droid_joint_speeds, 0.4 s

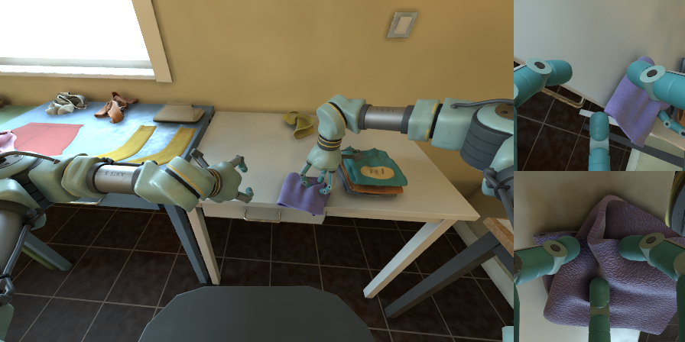R joints 102 30 -112 82 -104 90 57, 573 -194 836, 0 0 -100, -81 58 0, 37, tips 0 -26 146, 23 13 146, -23 13 146. L joints 85 35 -89 133 64 -92 -76, 516 45 905, 69 -33 -64, 58 -28 77, 50, tips 0 33 146, 29 -16 147, -29 -17 147. Torso joints 259. Base. Head 0 41. Camera 110 0 1302, 75 0 -66, 0 -100 0

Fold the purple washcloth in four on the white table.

[0.00, 0.00, 0.00, 0.00, 0.00, 0.00, 0.00, 0.80, 0.000, 0.007, 0.001, -0.007, -0.004, 0.002, 0.009, -0.005, -0.001, 0.00, 0.00, 0.00, 0.00, 0.00, 0.00, 0.00, 0.65, 0.000, 0.000, 0.000, 0.000, 0.000, 0.000, 0.000, 0.000, 0.000, 0.000, 0.000, 0.000, 0.000, 0.00, 0.00]
